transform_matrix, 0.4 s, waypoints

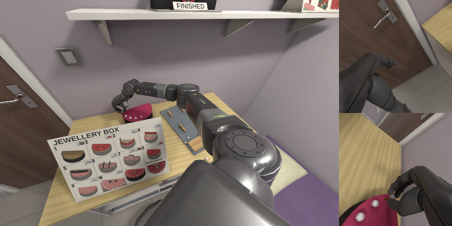R 650 -252 112, 13 -9 -99, 72 69 3, 6, tips 16 35 124, 25 55 126, 7 56 125, -10 42 59, -22 41 53. L 658 378 280, -1 0 -100, -89 45 1, 96, tips 15 13 123, 23 -104 125, 6 -106 126, -10 -40 66, -21 -39 59. Base. Head -47 43. Camera 64 -60 628, 47 -54 -70, -73 -68 2
right matrix: -0.677 0.725 0.128 0.650 0.719 0.688 -0.094 -0.252 -0.156 0.028 -0.987 0.112; gripper: 0.006; thumb: 0.016 0.035 0.124; index: 0.025 0.055 0.126; middle: 0.007 0.056 0.125; ring: -0.010 0.042 0.059; little: -0.022 0.041 0.053
left matrix: -0.454 -0.891 -0.012 0.658 -0.891 0.454 0.002 0.378 0.003 0.012 -1.000 0.280; gripper: 0.096; thumb: 0.015 0.013 0.123; index: 0.023 -0.104 0.125; middle: 0.006 -0.106 0.126; ring: -0.010 -0.040 0.066; little: -0.021 -0.039 0.059
base: 0.000 0.000 0.000
head: -0.826 0.755

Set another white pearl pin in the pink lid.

right matrix: -0.677 0.724 0.132 0.650 0.718 0.690 -0.095 -0.253 -0.160 0.030 -0.987 0.105; gripper: 0.000; thumb: 0.017 0.041 0.122; index: 0.024 0.052 0.125; middle: 0.006 0.053 0.125; little: -0.021 0.041 0.053
left matrix: -0.462 -0.887 -0.015 0.658 -0.887 0.462 0.011 0.378 -0.002 0.018 -1.000 0.280; index: 0.023 -0.105 0.125
